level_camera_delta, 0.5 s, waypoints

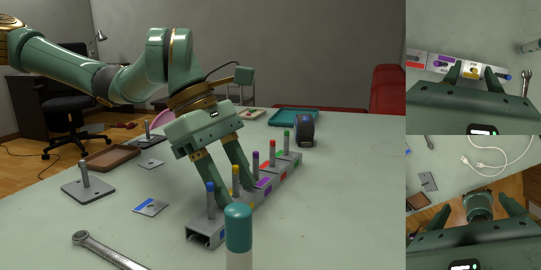R -379 32 331, 0 100 0, -62 0 -79, 110. L 35 205 379, 39 87 -30, -60 0 -80, 54. Camera 241, -2 31 95, 100 6 0

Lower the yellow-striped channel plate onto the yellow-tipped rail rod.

R500500500 L500475500500500500501
